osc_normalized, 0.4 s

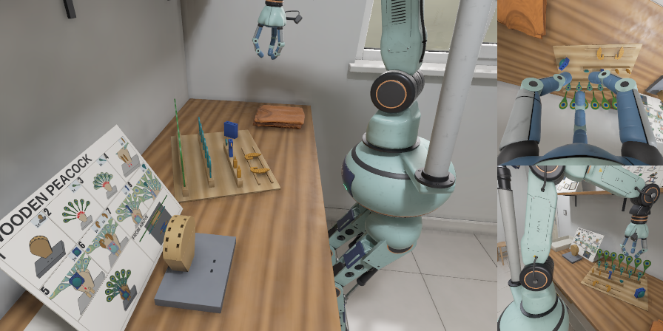R 358 -208 368, 7 -2 -100, 21 98 0, 31, tips 0 -24 146, 20 12 147, -20 12 147. Base. Camera 315 909 595, 8 -85 -52, -99 -10 2

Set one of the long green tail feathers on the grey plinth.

[0.656, -0.001, -0.241, -0.001, -0.150, -0.429, 0.56, 0.000, 0.000, 0.000, 0.000, 0.000, 0.000, 0.000, 0.000, 0.000, 0.000, 0.000, 0.000]
